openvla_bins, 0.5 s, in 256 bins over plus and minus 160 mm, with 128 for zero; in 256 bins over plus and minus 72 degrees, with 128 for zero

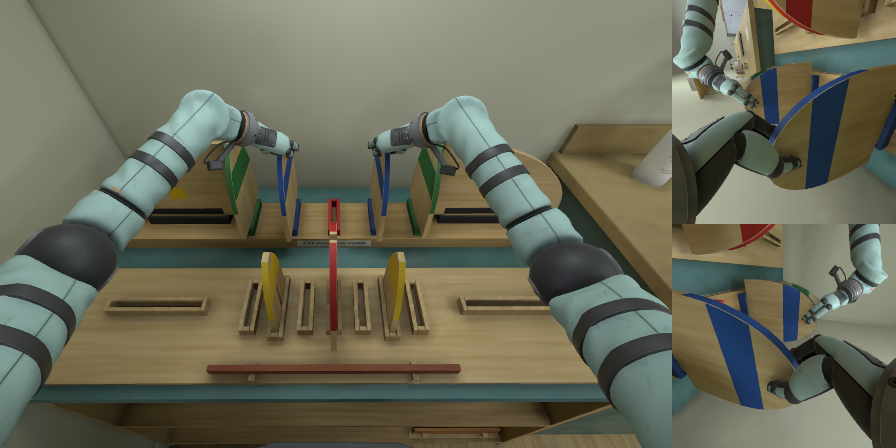R 108 -165 677, -4 -3 100, -100 2 -4, 8, tips 14 28 104, 19 48 105, 4 48 105. L -120 -162 677, 3 -3 100, -99 -13 3, 8, tips 14 -28 105, 17 -49 106, 3 -47 106. Base. Head 0 42. Camera 650, 0 -68 -73

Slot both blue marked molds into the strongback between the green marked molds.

128 128 128 128 128 128 75 127 120 128 128 138 128 128 137 128 128 128 128 128 128 128 71 126 136 127 128 120 128 128 118 128 128 128 128 128 128
